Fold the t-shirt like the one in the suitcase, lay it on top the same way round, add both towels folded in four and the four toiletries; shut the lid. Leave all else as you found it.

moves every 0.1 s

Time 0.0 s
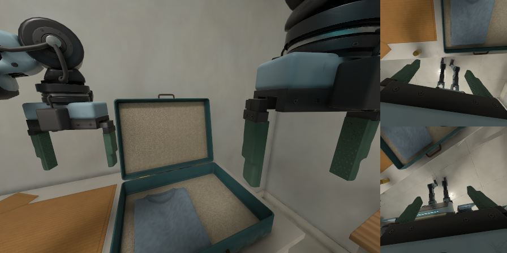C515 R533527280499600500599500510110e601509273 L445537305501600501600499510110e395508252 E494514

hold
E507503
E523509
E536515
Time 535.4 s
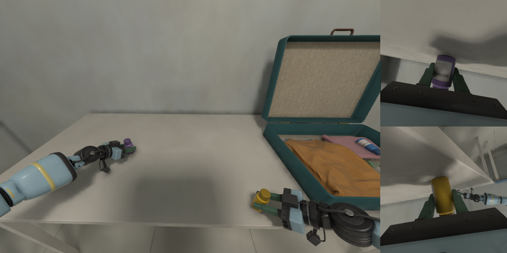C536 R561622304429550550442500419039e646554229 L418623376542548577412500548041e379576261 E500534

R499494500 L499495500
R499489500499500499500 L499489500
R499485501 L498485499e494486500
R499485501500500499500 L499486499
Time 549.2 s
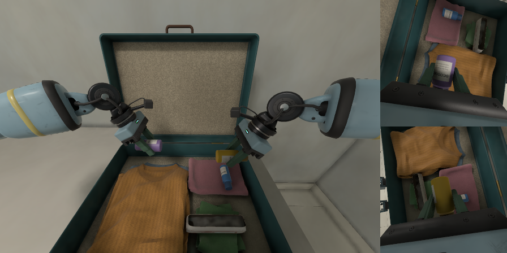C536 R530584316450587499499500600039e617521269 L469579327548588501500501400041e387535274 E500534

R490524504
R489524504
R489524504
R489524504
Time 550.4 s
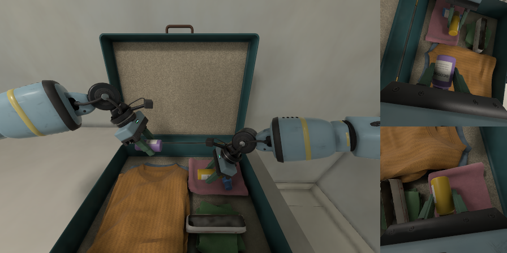C536 R516614320450587499499500600039e603534283 L469579327548588501500501400041e387535274 E500534

R497507501
R499502500
hold
hold
R500500500
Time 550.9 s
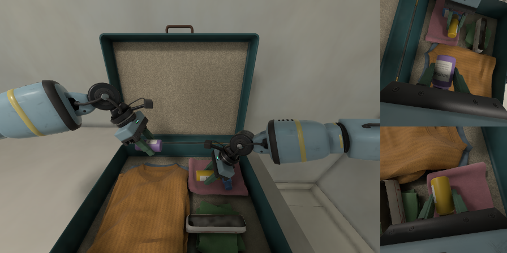C536 R515616321450587499499500600039e602535284 L469579327548588501500501400041e387535274 E500534

R500502500
R500504500
R500505500
R500505500
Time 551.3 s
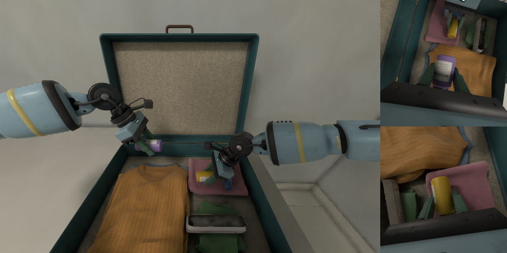C536 R515618321450587499499500600039e602536284 L469579327548588501500501400041e387536274 E500534

R500505500
R500505500
R500505500
R500506500
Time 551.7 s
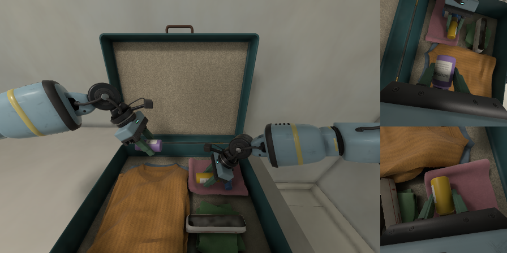C536 R515620321450587499499500600039e602537285 L469579327548588501500501400041e387536274 E500534

R500506500500499500500
R500506500
R499505500
R499505500
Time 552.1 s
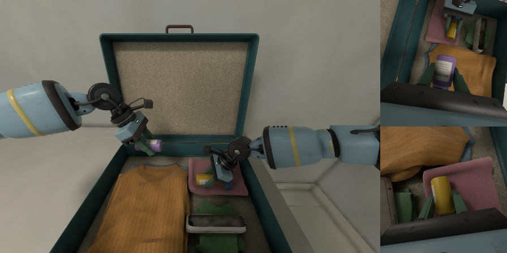C536 R515623321450587499498500600039e601539285 L469579327548588501500501400041e387535274 E500534

R500505500
R500505500
R500499500
R500498500
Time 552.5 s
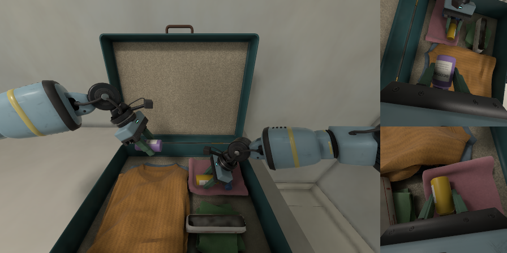C536 R515624321450587499498500600039e601540285 L469579327548588501500501400041e387536274 E500534

hold
hold
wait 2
R500501500500500500515
hold
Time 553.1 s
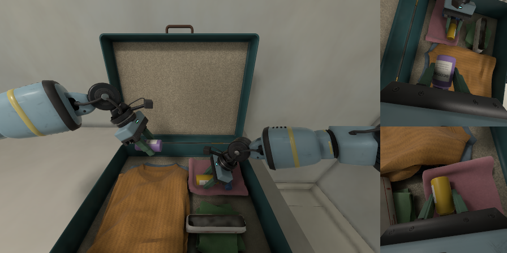C536 R515623321450587499498500600047e601540285 L469579327548588501500501400041e387536274 E500534

hold
R500500500
hold
hold
R502494500
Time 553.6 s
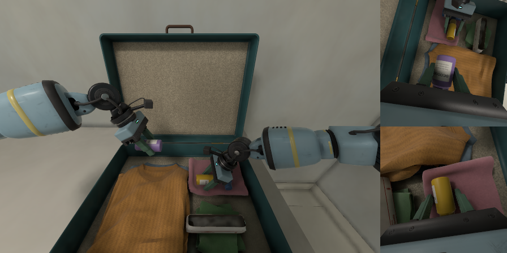C536 R515623321450587499498500600054e601540285 L469579327548588501500501400041e387536274 E500534

R504488499
R506480499
R508474499
R510472499
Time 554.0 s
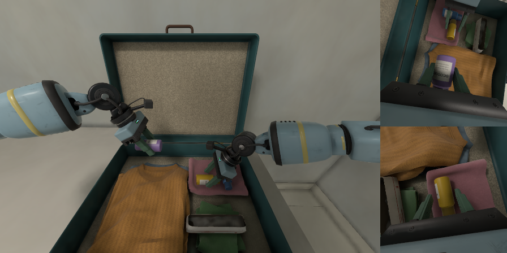C536 R518616321450587499498500600054e604535283 L469579327548588501500501400041e387536274 E500534

R509473498500501499500
R507478499
R505484499500500500500
R503492500
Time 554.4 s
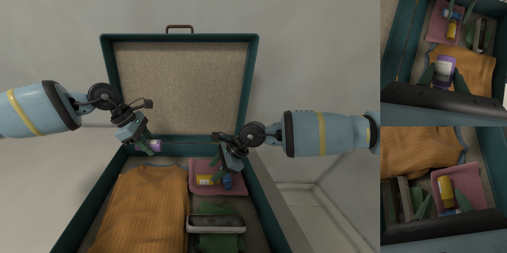C536 R521606320451587500499500600054e608531280 L469579327548588501500501400041e387536274 E500534

hold
hold
hold
R506496498501499500503 L504501502
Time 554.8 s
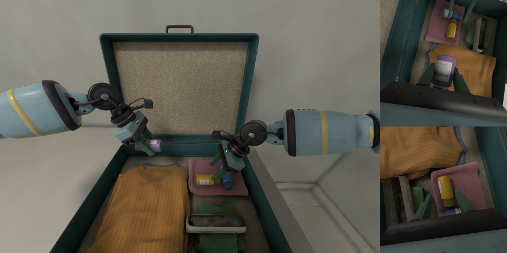C536 R521605320451587500499500600055e608530279 L469579327548588501500501400041e387536274 E500534

R513491496502498499500 L509503503
R521485493504496499500 L515506505
R526482491505495498500 L519508507
R529480491505494498500 L521509507
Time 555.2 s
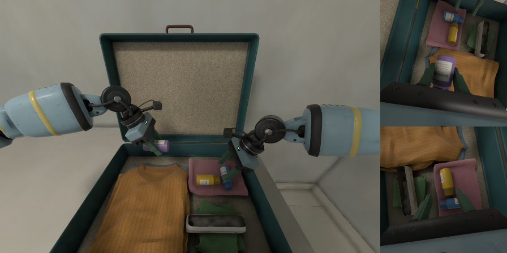C536 R531599317452588502493493600057e616528274 L476582330548588500500500400041e391536277 E500534

R529481491505494498500 L521509507
R530483490505495498500 L520510507
R530484490504495498500 L520511507
R530485490504494499500 L520512506500499500500
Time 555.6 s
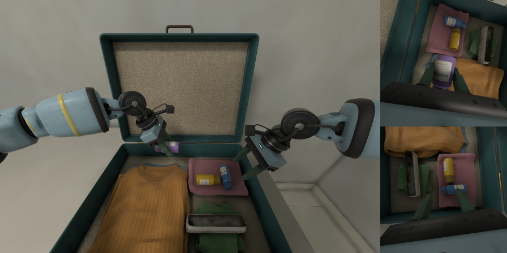C536 R544591313454589505484487598057e626526263 L485587333548588500500500400041e399538282 E500534

R530486490505494499503e520501474 L521511506
R530487489505495498500e519501473 L521512505
R530488489505495498500 L520512505
R531491489505494498500e518513474 L520513505
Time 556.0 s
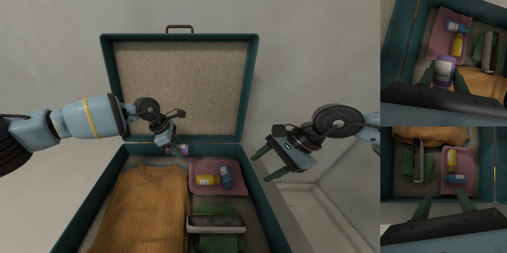C536 R557586309456589508476479595060e635528251 L494592335547588501501500400041e407540286 E500534

R532493490505494497500e517515474 L520512505
R532494490505493496500 L520514505
R531494490506493496504 L520514504
R532494489507493495500 L520514504
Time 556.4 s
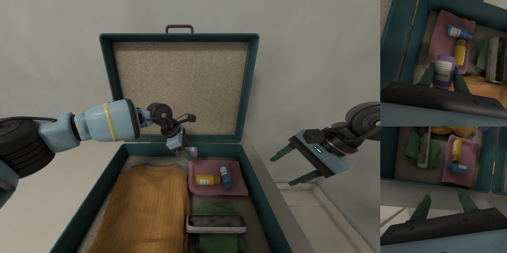C536 R571583305459591512466472590064e642534240 L503598337547588501501500400041e415543289 E500534

R533495488506492495500 L520516504
R533496489506492495500 L520517503
R533496489506493495503 L520517503
R533496488507493495500 L520517503
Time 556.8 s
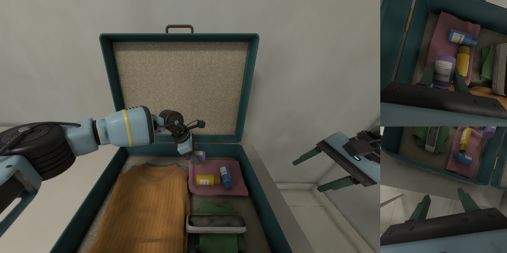C536 R585581300465592517454467582067e646540228 L511606339547588501501500400041e423548291 E500534

R533497488507492495500 L520518503500500499500
R534498488506492495500 L521519503
R533499489506493495503 L520518503
R527499491505494496500 L516515502
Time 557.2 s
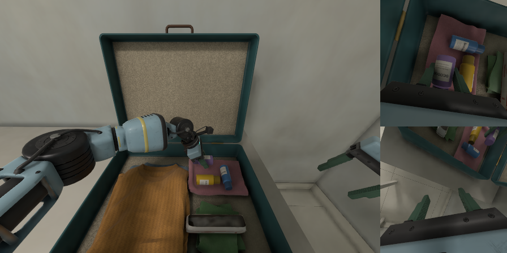C536 R599580295469592523442463573070e648547216 L520613340548588500501500400041e432553293 E500534

R519500493503496497500 L511511501
R510500497502498498500 L505506500
R503500499
hold
